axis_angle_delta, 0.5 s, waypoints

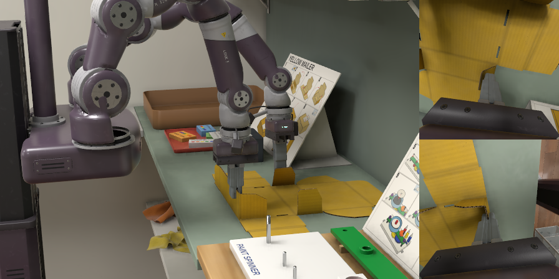R 354 -139 57, -1 0 -100, -100 1 1, 2. L 512 24 56, 0 -12 -99, 0 99 -12, 0. Base. Camera -5 -1613 584, 19 95 -26, 98 -21 -2

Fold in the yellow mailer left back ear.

right position: 0.0 -0.1 -0.6; rotation: 0.10 0.19 0.98 0.5; gripper: 0.0
left position: -0.2 -3.3 -3.7; rotation: -0.98 0.01 -0.21 2.5
base: 0.0 0.0 0.0
